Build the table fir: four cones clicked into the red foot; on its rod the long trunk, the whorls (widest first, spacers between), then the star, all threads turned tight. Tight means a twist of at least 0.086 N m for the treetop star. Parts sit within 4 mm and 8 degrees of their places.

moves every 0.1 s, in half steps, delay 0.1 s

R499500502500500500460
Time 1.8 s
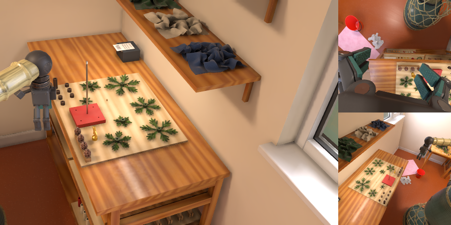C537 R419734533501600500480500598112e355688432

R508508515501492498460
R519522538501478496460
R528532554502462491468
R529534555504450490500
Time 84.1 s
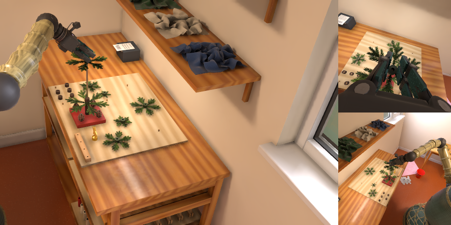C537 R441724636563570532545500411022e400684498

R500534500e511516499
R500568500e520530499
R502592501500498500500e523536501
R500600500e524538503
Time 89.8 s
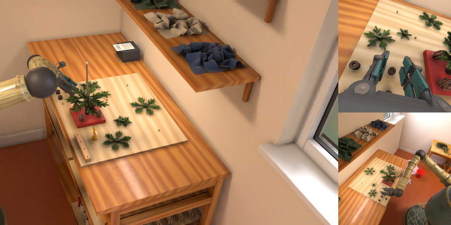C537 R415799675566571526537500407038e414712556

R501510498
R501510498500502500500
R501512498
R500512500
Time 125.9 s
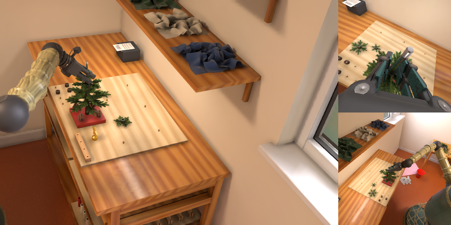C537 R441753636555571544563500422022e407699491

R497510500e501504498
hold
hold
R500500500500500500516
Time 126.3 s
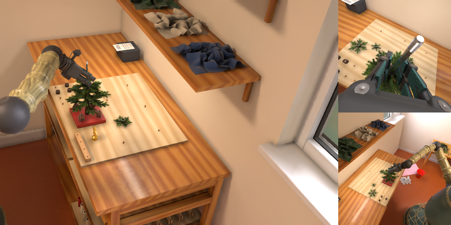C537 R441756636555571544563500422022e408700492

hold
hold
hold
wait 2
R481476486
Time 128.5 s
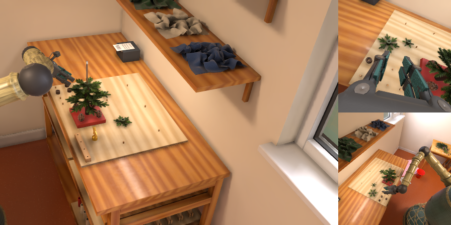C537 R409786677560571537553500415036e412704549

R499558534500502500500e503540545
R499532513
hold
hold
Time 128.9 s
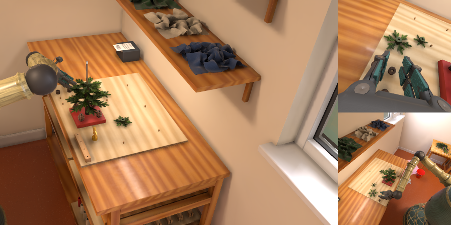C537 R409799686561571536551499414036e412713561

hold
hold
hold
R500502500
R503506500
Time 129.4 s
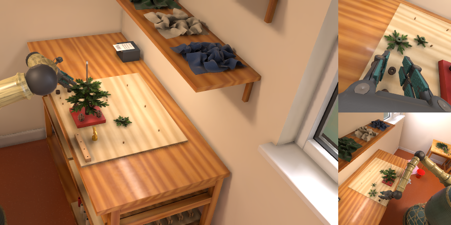C537 R409799686561571536552500414036e413713561

R503510500
R503512500
R500512500
R500510500
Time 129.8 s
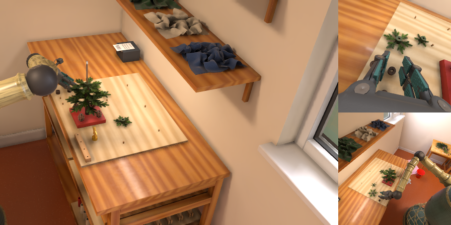C537 R410800686561571536552500414036e413713561

R500510500
R500512500
hold
R499504502
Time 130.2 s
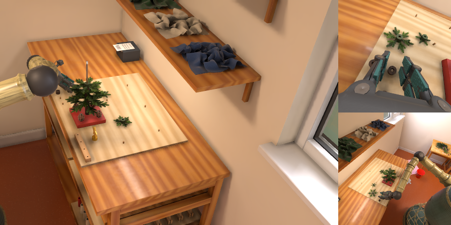C537 R410803686561571536552500414036e413714562

Re504508495
R498500499
R501498498501500498465
R500498500
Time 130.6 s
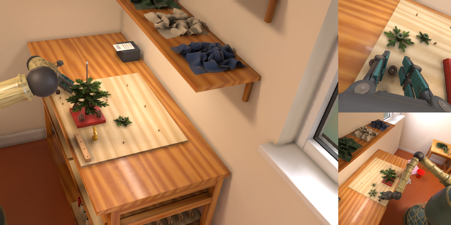C537 R409804686560571536552500414036e413715562

hold
hold
hold
hold
R501468498e499486489
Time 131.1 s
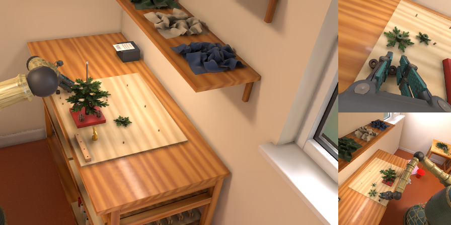C537 R410803686561570537552500414021e413715562

R502434494e496464475
R507410477e493448457
R516404458499502502500e492440437
R523402446500504503500e492444424
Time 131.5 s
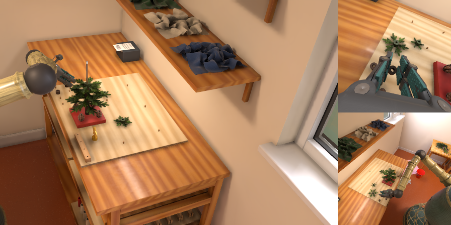C537 R410791684561570537552500414021e412708557

R526404437500504500500e492448418
R527404436500504500500e488450417
R529406437500504500500e483452419
R527404439500504500500e482456420
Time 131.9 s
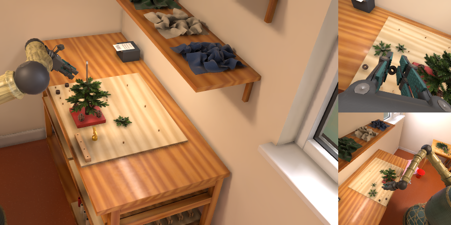C537 R415770671561571535550500413021e410697539

R524404439499504502500e480458423
R522404439499504502500e477460426
R520404438498504499500e476464428
R524406439498504499500e476470428
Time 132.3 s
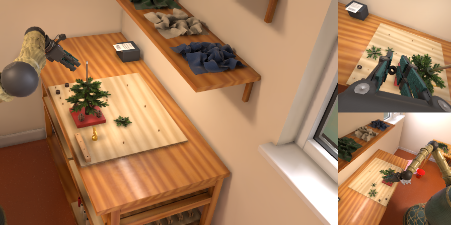C537 R421750657562571534547500412021e406687522

R531410437500504500500e476476428
R540416437500504500500e479484431
R546424439500504500500e480490435
R541444451e485496450
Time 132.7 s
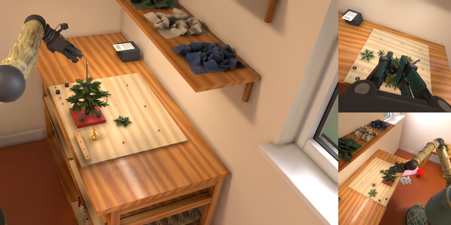C537 R427730644563571532545500411021e401682506

R530462465e491500465
R517482483
hold
hold
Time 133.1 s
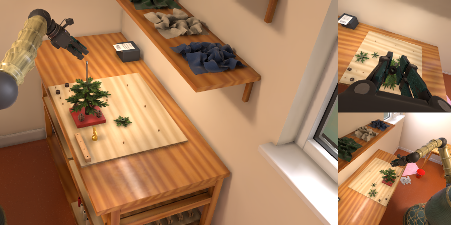C537 R434721635563571532544500410021e399682497

R499500502
R502498501
R517500502
R530504502
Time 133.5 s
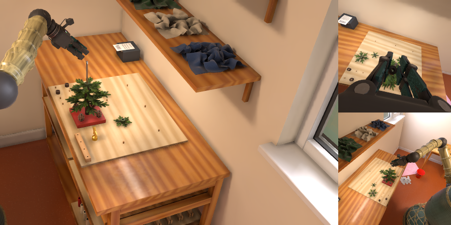C537 R434721636563571531544500410021e399682497

R531508504
R526508504e510512504
R514508502e509512502
R506510500
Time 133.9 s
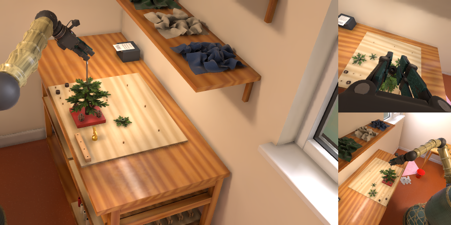C537 R441722636563571531544500410021e400684498

R500514500
R499514502
R499510502
hold
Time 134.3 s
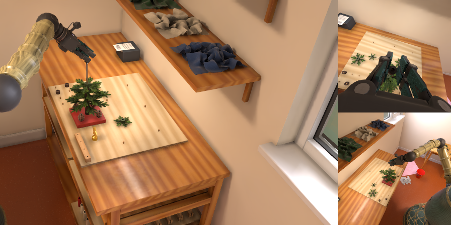C537 R441725636563571531544500410021e401685498

hold
R500498500
hold
hold
R499534502e510514501
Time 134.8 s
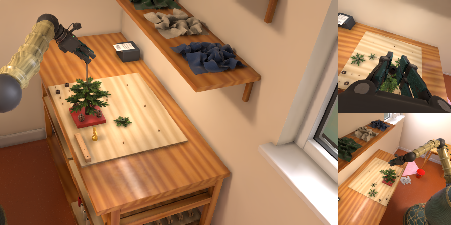C537 R441725636563571531544500410021e401685498

R499572502e519528503
R500596500e521536503
R498600499e523538504
R497588500e522534506
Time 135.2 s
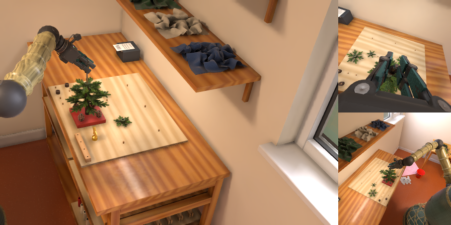C537 R441741636563571531544500410021e404690498

R499570502e517528507
R499538502e510518504
hold
hold
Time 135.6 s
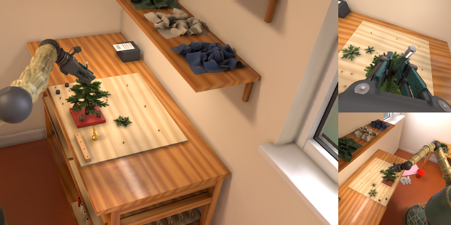C537 R441753636563571531544500410021e408696499

hold
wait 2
R500500500500500500515
hold
hold
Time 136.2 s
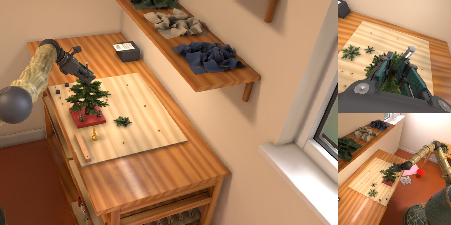C537 R441753636563571531544500410024e408696499

hold
hold
hold
R477476490
R456454480500500500503
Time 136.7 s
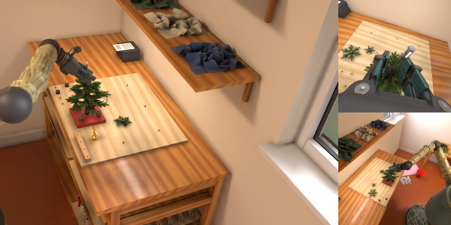C537 R441753636563571531544500410036e408696499

R444448482e479470482
R442464494e484476497
R438496525499496502500e496482526
R431518557499492502500e505488558
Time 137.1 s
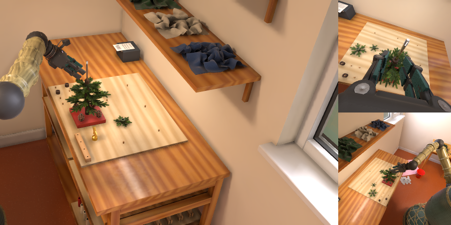C537 R429744633563570532545500410039e404690496

R442534585499488502500e515498583
R463542603499484502500e523512595
R484550609500482500500e526524595
R500556606500482500500e527536590
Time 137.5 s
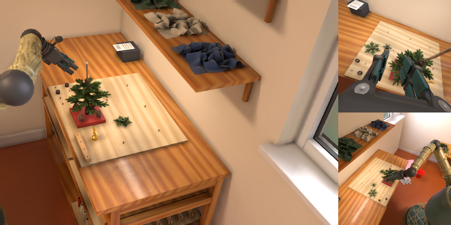C537 R418751652559571537553500415039e406689512

R513566600500482500500e528548580
R524574591501482498500e528556568
R531580586503482500500e527562563
R535582581503482500500e525564559
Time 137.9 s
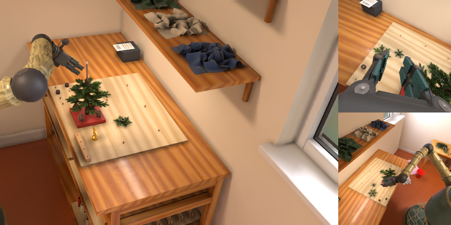C537 R421766673554572544564499423039e412698531

R536580583501482498500e522568560
R536578583501482498500e518568561
R535580581503484500500e514568560
R530580575504486498500e511566555
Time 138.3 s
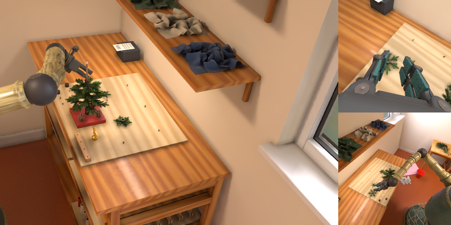C537 R429783692548572551573500431039e416712545

R520574553501488498500e508558542
R512558529501492498500e506544527
R506532511
hold
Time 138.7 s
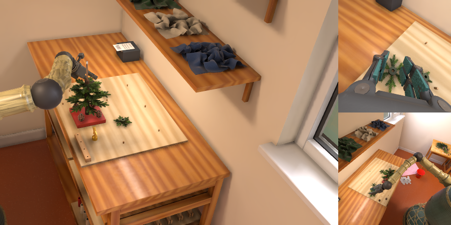C537 R433798702544571554577500437039e418724555

hold
hold
R500502500
R501506498
R504508498
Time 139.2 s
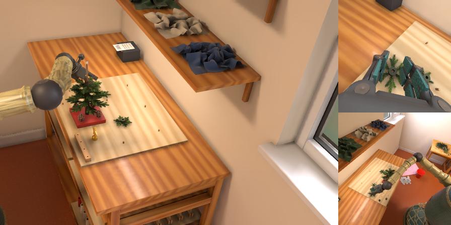C537 R433798702545571555577500437039e418725555

R505508497
R503510497
R500512500
R499512502
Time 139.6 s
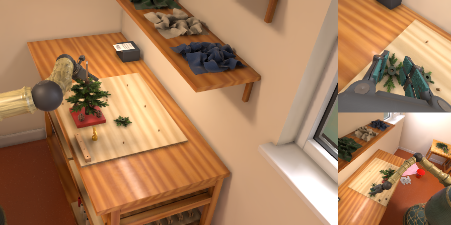C537 R434800701545571555577500437039e418726555

R500508500
hold
hold
R500500500
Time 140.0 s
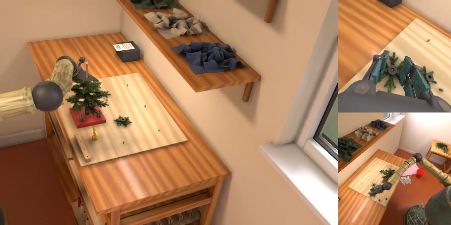C537 R434802701545571555577500437039e418727555

hold
R500500500500500500461
hold
hold
hold
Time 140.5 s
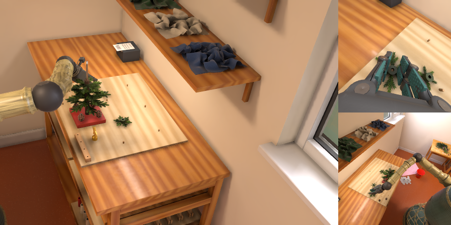C537 R434802701545571555577500437022e418727555

hold
hold
R498466499e498486493
R500430494e495464485
R496404478e492444469
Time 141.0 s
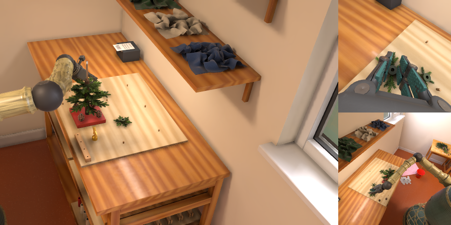C537 R434797701545571555577500437022e418726555

R492396461e491436452
R492394445e490434435
R490396435e488438428
R491400431e486442422
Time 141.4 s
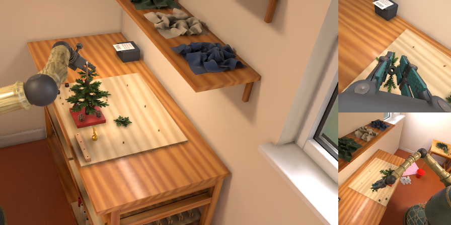C537 R432775692545570555578500437022e416712545

R493402430e484444422
R493400432e481448425
R492400434e478452428
R490398435e474452429
